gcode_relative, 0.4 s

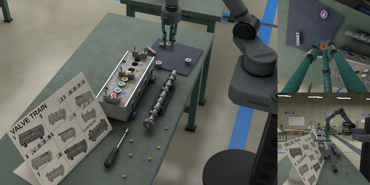R 523 -167 142, 0 0 -100, -87 49 0, 30. Base. Camera 62 1521 1320, 26 -70 -66, -94 -35 1

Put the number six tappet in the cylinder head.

G91 G1 X36.9 Y77.1 Z43.1 A0.0 B0.0 C0.0 S22.9
